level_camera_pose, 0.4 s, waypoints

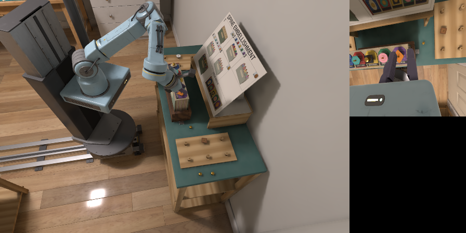R 66 644 563, 62 77 15, 24 0 -97, 24. Base. Camera 1670, 3 83 55, 100 -4 0
R516661391562577515524500403024 B500500500

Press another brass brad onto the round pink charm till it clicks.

R524668355564577508513499401024
